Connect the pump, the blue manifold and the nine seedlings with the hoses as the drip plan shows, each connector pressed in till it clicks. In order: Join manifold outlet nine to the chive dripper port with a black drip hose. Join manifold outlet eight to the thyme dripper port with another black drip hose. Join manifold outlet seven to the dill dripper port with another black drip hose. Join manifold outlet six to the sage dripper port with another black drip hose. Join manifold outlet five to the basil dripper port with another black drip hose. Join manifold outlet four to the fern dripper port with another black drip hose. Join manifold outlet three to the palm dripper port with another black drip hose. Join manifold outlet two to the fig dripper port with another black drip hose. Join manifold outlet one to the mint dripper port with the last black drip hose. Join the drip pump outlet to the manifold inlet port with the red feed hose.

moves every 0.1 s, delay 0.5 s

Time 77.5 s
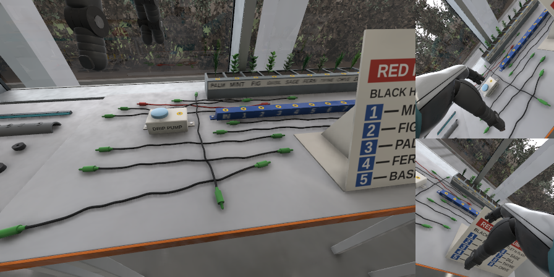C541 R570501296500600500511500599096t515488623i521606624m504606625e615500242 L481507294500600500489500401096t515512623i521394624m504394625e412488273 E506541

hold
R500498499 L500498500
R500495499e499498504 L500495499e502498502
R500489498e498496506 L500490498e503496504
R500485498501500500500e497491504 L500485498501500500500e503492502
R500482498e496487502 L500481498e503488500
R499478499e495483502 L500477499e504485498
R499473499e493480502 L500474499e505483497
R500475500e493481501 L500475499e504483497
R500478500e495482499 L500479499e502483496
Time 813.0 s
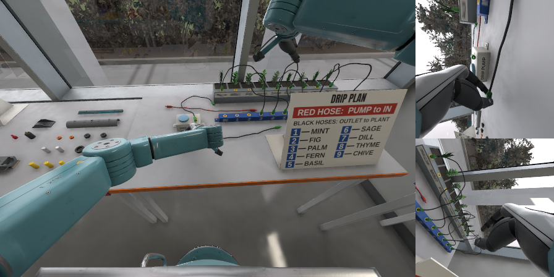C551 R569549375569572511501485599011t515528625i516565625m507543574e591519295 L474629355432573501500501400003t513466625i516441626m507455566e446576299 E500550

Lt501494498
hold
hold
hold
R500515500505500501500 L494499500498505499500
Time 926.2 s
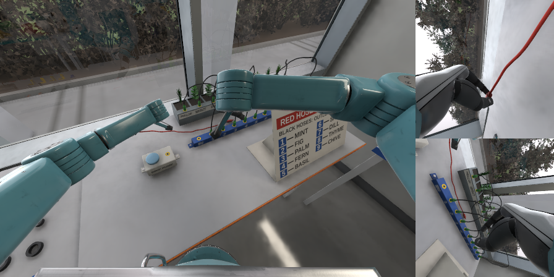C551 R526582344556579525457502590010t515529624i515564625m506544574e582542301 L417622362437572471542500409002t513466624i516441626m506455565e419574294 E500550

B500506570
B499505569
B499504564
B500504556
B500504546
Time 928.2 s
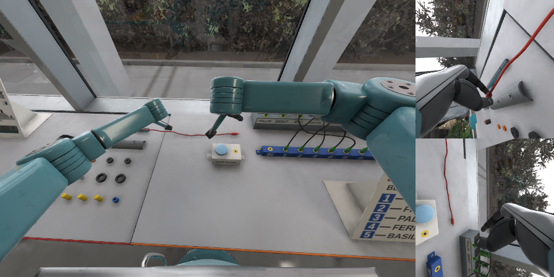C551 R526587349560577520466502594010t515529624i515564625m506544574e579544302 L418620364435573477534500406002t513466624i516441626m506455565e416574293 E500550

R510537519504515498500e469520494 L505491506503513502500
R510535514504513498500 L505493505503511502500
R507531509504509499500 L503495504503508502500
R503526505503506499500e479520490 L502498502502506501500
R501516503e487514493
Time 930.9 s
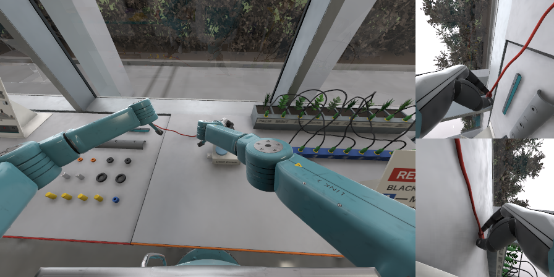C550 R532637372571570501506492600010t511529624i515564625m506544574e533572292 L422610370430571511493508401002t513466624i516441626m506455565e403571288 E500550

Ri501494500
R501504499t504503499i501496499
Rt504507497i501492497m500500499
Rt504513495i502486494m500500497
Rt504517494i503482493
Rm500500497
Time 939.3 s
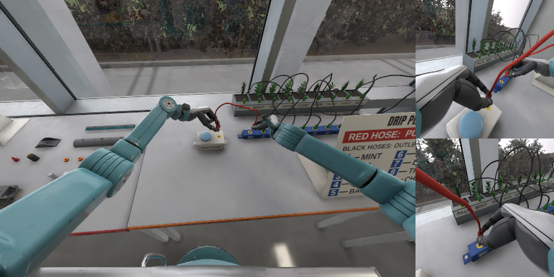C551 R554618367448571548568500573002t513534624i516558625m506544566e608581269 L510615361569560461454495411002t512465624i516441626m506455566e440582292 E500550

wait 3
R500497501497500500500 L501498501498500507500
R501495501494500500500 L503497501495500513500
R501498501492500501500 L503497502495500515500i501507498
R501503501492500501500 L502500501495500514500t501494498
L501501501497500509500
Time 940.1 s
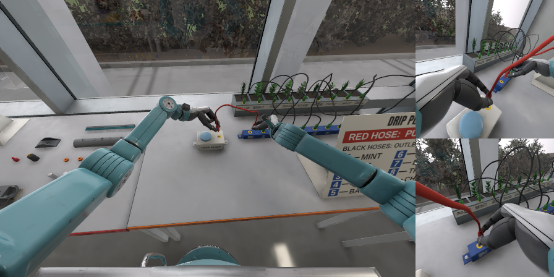C551 R554618367448571548568500573002t512535624i516558625m506544566e608581269 L510615361569560461454495411002t512465624i516441626m506455566e440582292 E500550

hold
L500500500500500501500
Rt502507498
hold
hold
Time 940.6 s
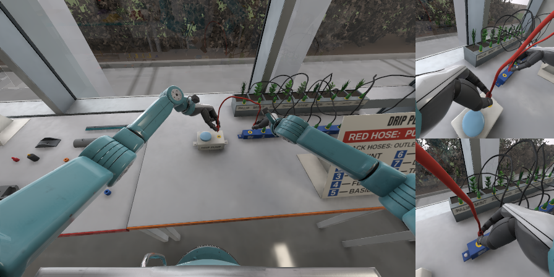C551 R554618367447575541568508573002t512535624i516558625m506544566e608579272 L510614362555570456457479412002t512465624i516441626m506455566e442576296 E500550

hold
hold
hold
hold
hold
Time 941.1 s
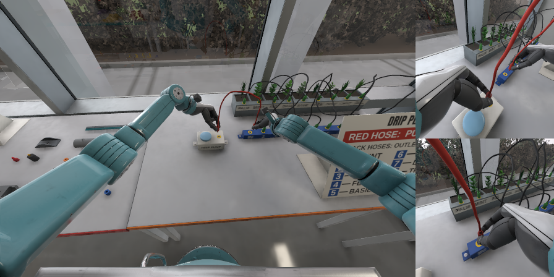C551 R554618367447575540568509573002t512535624i516559625m506544566e608579272 L510614362554571456458478412002t512465624i516441626m506455566e443575297 E500550

hold
hold
hold
hold
hold
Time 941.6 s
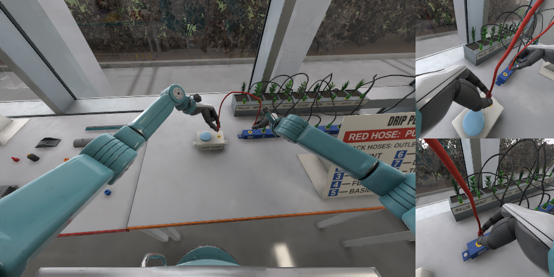C551 R554618367447575540568509573002t512535624i516559625m506544566e608579272 L510614362554571456457478412002t512465624i516441626m506455566e443575297 E500550

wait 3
R497505502 L503505497501500500500
R494510505501500499500t503509498i501492498 L506510494502500500500t501492498i502509497m500500499
R494511504m500500499 L505511495502500501500i502510497m500500498
R497509502i501491497m500500498 L503509498t501491498
R500508500e499500501 L502507499i501509497m500500498
R500507500 L501507500
R500505500 L500506500
R499506500 L500505499
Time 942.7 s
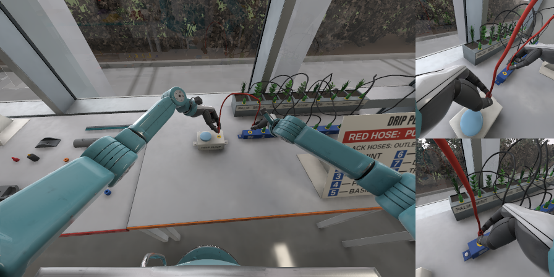C551 R553620368448575541568508573002t513535624i516559626m506544566e606580273 L512617361554572457458479412002t512465624i516441626m506455566e443577296 E500550

R500505500 L499505499
R500505499t501511497i501491497m500501499 L499505500t502490497i501509497
R500505499t501513496i502489496 Lt502488496i501511496
Rt501514495i502487495 Lt502486495i501512495
Rt501516495i502486495 L500503499t502484495i502514495
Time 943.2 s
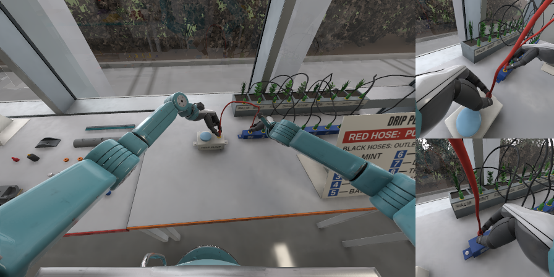C551 R552624368448575541568507573002t513535625i516558625m506544564e605581273 L512621360554573457458479412002t512466624i516442626m506455563e444578295 E500550

Rt502518494i502484494 Lt503482494i503516494
Rt502519493i503483493 Lt503481493i503517493
Rt502521492i503481492 Lt503479492i503519492
R500506500t503525489i504476489 L500506499t504474490i504523490
R501509499t503526489 L499509499i505524489
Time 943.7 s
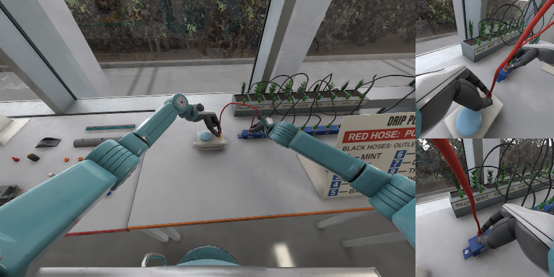C550 R552625369448575541568507573002t514535625i517558625m506545563e605582273 L512621360554573458458480412002t512466624i516442625m506455563e444578295 E500550

R501510499 L499510499t505474489
Ri505476489
R500505500 L500504499
R500501501t503522491i504479491 L500501500t504478491i504521491
R500500501t501509497i501491497 L500500501t502491497i502509497
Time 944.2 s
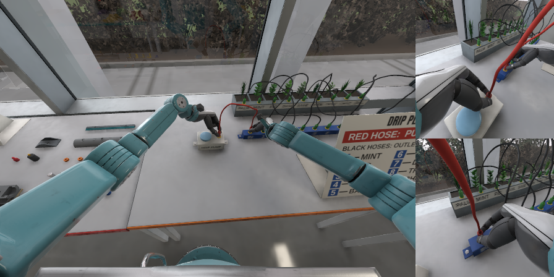C550 R552625369448575541568507573001t513536624i516558625m506545563e605582273 L512622360554573458458480412001t511465624i516443625m506455563e444578295 E500550

Rt500499500i500501500 Lt500501500i500499500
hold
Rt501499500i500502500 Lt500501500i499498500
Rt501498500i500502500 Lt500502500i499498500
Rt500496500i499504500 Lt500504500i499496500m500500501
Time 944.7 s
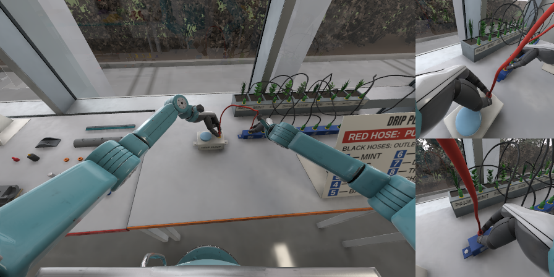C550 R552626369448575541568507573001t512536624i516558625m506545563e605582273 L512622360554573458458480412001t511465624i516443625m506455563e444578295 E500550

Lt503507500i500493500m500501505
Rt500497500m500500502 Lt503505500m500501504
Rt502499500i500501500m500498504 Lt503503500m500501507
Rm500498508 Lm500500505
Rt502500500m500499504 L500499499504500498500t501500500m500500505
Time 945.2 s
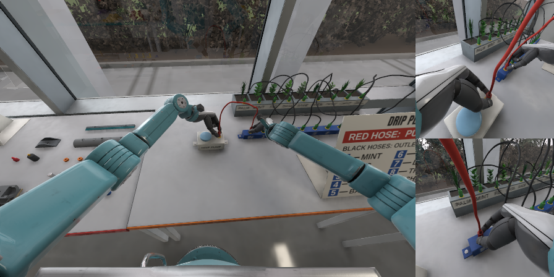C551 R552626368448575541568507573005t513533624i516560625m506545563e604582273 L512622360554573457458479412005t511467624i516440625m506455563e445578295 E500550

Rm500500502 L500498498509500495500
Rm500500502 L498498498512500494500m500500502e481518488
L498498498512500494500m500500502
L499499499508500496500
Rm500500502
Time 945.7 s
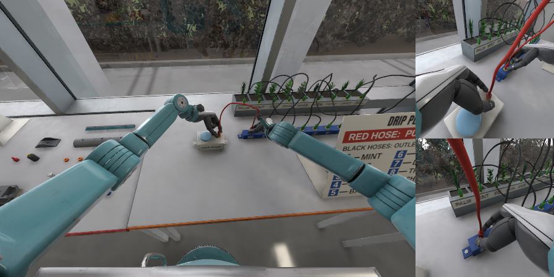C551 R552626368448575541568507573009t514529624i515564625m507543567e604582273 L512622360554573457458479412013t514473624i516433625m506457570e445578295 E500550

Rm500500502 L500500500501500499500
Rm500500502
Rm500500502
R501497500 L500498500
R502490500 L499493501
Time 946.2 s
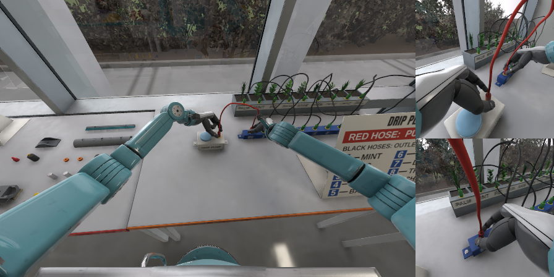C551 R552626369448575541568507573009t515529624i515564625m507543571e604582273 L512621360560574470457499410013t514473624i516433625m506457574e438586289 E500550

R502487499 L499490502
R501492499
L500498501
hold
Rt500504500i500496500 Lt501497500i500504500
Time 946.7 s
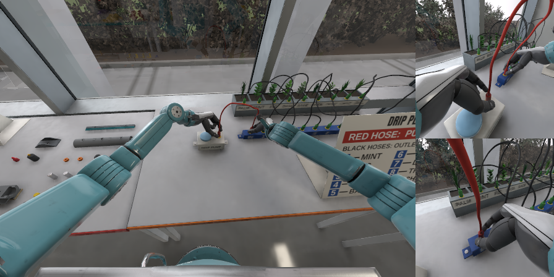C551 R553626368448575541568507573009t515529624i515564625m507543573e605582273 L512621360561574471457500410013t514473624i516433625m506457574e437586289 E500550

Rt500505500i500495500 Lt501496500i500505500
R500500500
Rt500504500i500495500 Lt500497500i500505500
Rt500502500i500498500 Lt500497500i500505500
Rt502514495i503485494m500501499 Li500505500
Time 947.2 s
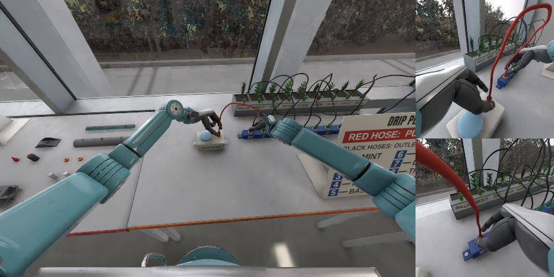C551 R553622368448575541568507573009t515530624i515564625m507543574e606581273 L512618360561574471457500410013t514473624i516433625m506457574e437585290 E500550

Rt500502500i500498500m499501501 Lt500497500i500504500
Rt501512496i502488496m500500499 Lt500497500
Rt503522491i504478490m500500497 Lt500497500
Rt504528487i506472485 Lt500496501
Rt503523490i505477489m500500497 Lt500496499i501506498m500500499
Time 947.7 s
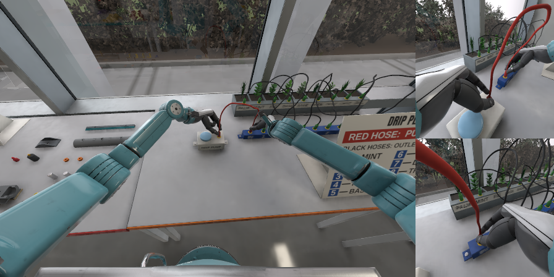C551 R553622368448575541568507573000t515535624i516557625m507543574e606581273 L512618360561574471457500410004t515468624i516440626m506457574e437585290 E500550

Rt502519492i504481491m500500497 Lt501487495i503516494m500500497
R500501500t502516494i503484493m500500497 L500501500t502483493i504520492
R499503500t501514495i502486494m500500497 L501502500t501485494i503517493m500500497
R499505501t501512496i502488496m500500497 L501504499t501485495i503516494m500500497
R500508500t501510497i502490497m500500497 L501507499t501486495i503515494m500500497
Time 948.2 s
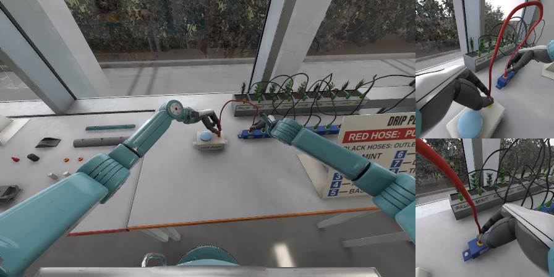C551 R553622368448575541568507573000t515538624i516554625m506544571e606581273 L512618360561574471457500410000t515464625i516443626m506457574e437585290 E500550

R500510499t501509497i502491497m500500497 L500509500t501487496i502514495m500500497
Rt500508497i501492497m500500497 Lt500489497i501511496m500500497
Rt499506498i500494498m500501498 L499508500t499491497i500509497m500500497
Lt499493498i501507498m500500497
Rt499509498i501493498 Lt499494498i501505498m500500497
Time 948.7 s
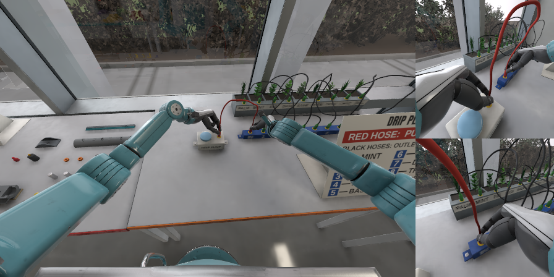C550 R553622369448575542568507573000t515538624i516554625m507544566e605581273 L512619360561574471457500410000t516464624i517447625m506457570e437586290 E500550

Rt499510497i501491497 Lt499495499i501504499m500499499
Rt499509497i501492497 Lt498496499i500503499m500499501
Rt499508498i501493498 Lm500500503
Rt499507498i501494498 Lt498497499i500503499m500500503
Rt499505499i501496499m500500501 Li500502499m500500503
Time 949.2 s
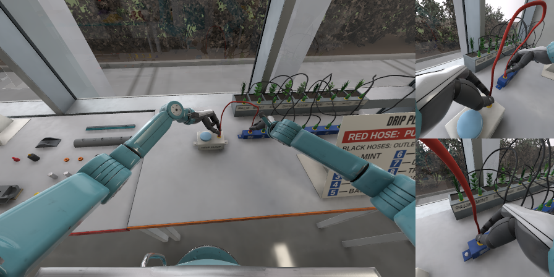C550 R553623369448574542568507573000t517537624i516554625m507545563e605581273 L512619361561574472457501410000t517465624i516447625m506457565e438586290 E500550

R500511499t498504499i500497499m500500502 L499511499t498498499m500500503
R500514498t498503499i500498499m500499504 L499514498m500500503
R500516498m500499504 L499516498t498496499i500503499
R499518498i500499500m500499504 L498518498t499492498i501506498m500501500
R499519498i500498500m500500503 L498519498m500500499
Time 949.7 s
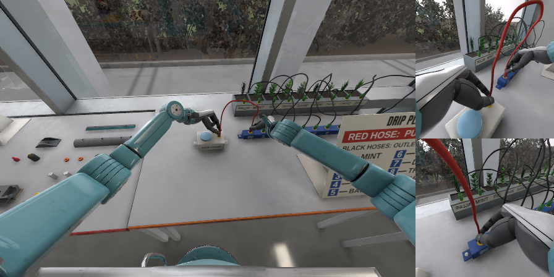C550 R553623369448574542568507573000t517537624i516554625m507545563e605581273 L512619361561574472457501410000t517465624i516447625m506456567e438586290 E500550

R500518497t499508498i501495499m500500501 L498518497m500500498
Rt498507498i500496498m500500499 L498519497t498493498
R499518498t498506499i500498499m500500498
Rt497505499m500500499
Rt498506498
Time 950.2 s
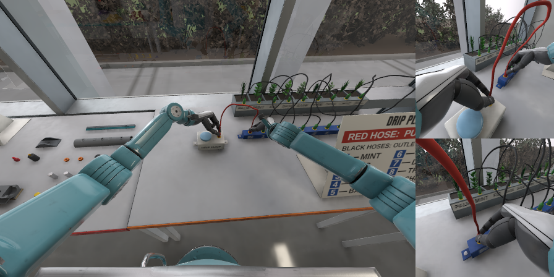C550 R553625369448574543568506573000t517535625i517553625m507544568e605582272 L512621361562573472457502410000t518465624i517447625m506456570e438586290 E500550

Rt498507498i500496499 Lm500500499
Ri500497499m500500499 L499518497
R499510499t497504499i499500500m500500501 L500510498t497496499i500503499m500500501
R498502501t497498499i498506500m500500504e500495505 L500502499t497502500i499496500m500500504
R498499502t497493500i498511501m500500506 L501499500t497507500i498489500m500500506
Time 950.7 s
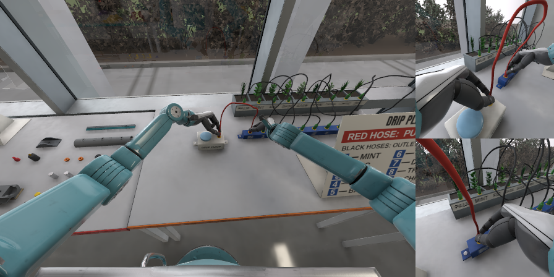C550 R554625369448573543568506573000t518536625i517553625m507544568e605583272 L512621362563573472457502410000t518465624i517447625m506456568e438586290 E500550

R499498501t498492500i498512501m500500505 L500497500t497508500i498488500
R502488498t499493500i499510500 L497488501t498507500i499489500
R506475496t500497500i500504500 L493476503t499503500i499496500
R509464494i500501500 L490465504i500499500
R510458492 L487459504
R510455492e516478498 L486455503500500500500t500499500
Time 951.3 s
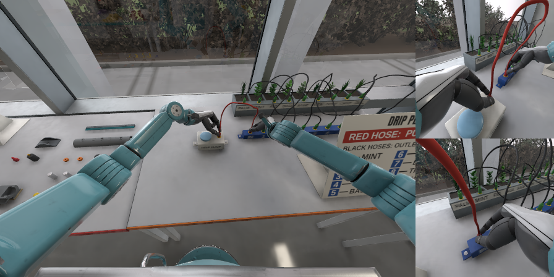C551 R553624368448575541568507573005t516532624i516560625m507544572e606581272 L512620360561574471457500410005t516468624i516440625m507456572e437586289 E500550

R509455493499500501500e515477500 L485454502500499500500
R506455495499501502500e511479502 L484455498501498500500
R504457497499501503500 L482458493502498500500
R503459498 L485460490
R504463497 L490462491
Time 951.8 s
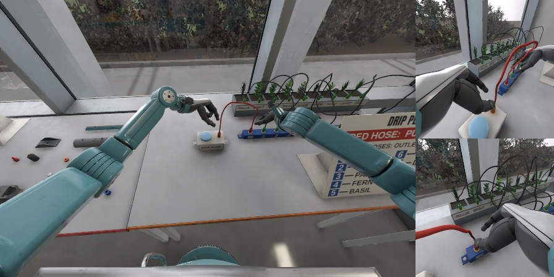C551 R557608365448575541568507573012t515527624i515566625m507544574e611575271 L507604362561574471457500410013t515473624i515434625m507456574e433582292 E500550

R504469497500499498500 L492467494498502500500
R503476496500499497500 L492474496497503500500
R502485497501499497500 L494484498
hold
hold
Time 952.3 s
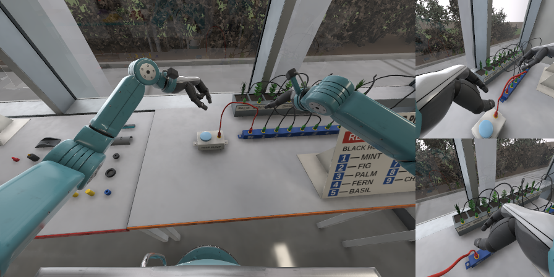C551 R560585363446574541569510572012t515527624i515566625m507544574e616565272 L499581360561575475459502409012t515472624i515434625m507456574e424576294 E500550

R500501501
hold
L500500500
R500500499t500499500i500501500 Lt500503500i500498500
R501491492501500502500t500493500i500507500 L501494496500502500500t500508500i500492500
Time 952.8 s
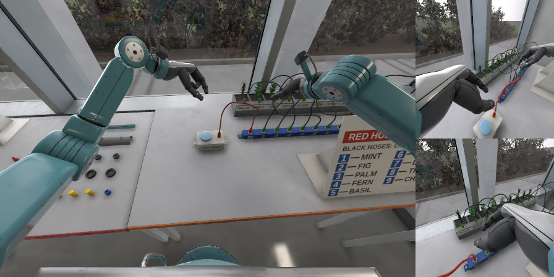C551 R561576362449575541568507573012t515527624i515566625m507544574e617561273 L496571358561574471457500410012t515472624i515434625m507456574e422571296 E500550

R503480482503501503500t500489500i500512500 L502488491500503500500t500512500i500489500
R504471475503501502500t500490500i500510500 L502482486
R503468472e512482490 L500480484i500495500e492493501
R501470475499499499500 L500481485500499500500
R501475479496499498500 L501485487500498500500
R502485487496499498500 L501491492
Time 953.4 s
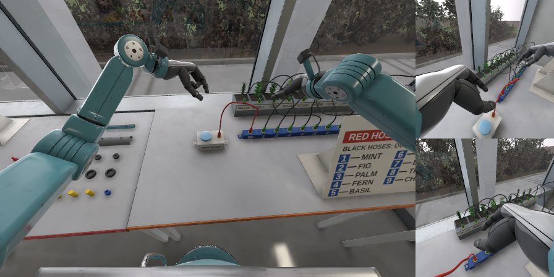C551 R561573359447574542568507573018t515524624i515570625m507544574e618560272 L497570357560574470456500410019t515477624i515430625m507456574e422571296 E500550

R501494495
hold
L500500500
R500500500
hold
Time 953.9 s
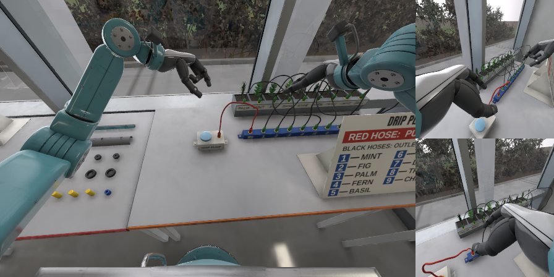C551 R562558347448574542569507572029t515516624i515577625m507544574e623553268 L497561349560574471457500410030t515484624i515423625m507456574e419568297 E500550

hold
hold
hold
hold
hold
